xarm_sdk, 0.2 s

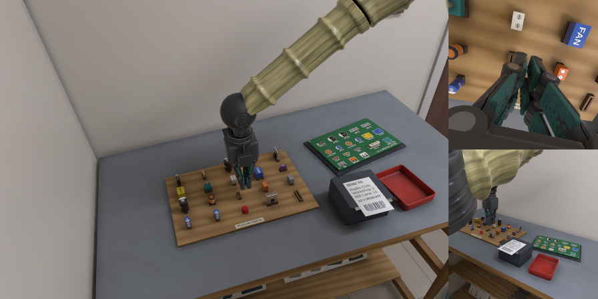R 713 -74 76, 0 -1 -100, -43 -90 0, 5. Base. Camera 170 311 766, 65 -40 -65, -59 -80 -9
arm.set_servo_cartesian([712.7, -73.8, 76.1, 179.8, -0.3, -25.5])
arm.set_gripper_position(36)
base.move(0.0, 0.0, 0.0)

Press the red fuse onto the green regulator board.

arm.set_servo_cartesian([699.5, -128.0, 90.8, 179.8, -0.2, -39.0])
arm.set_gripper_position(0)
base.move(0.1, 0.0, 0.0)
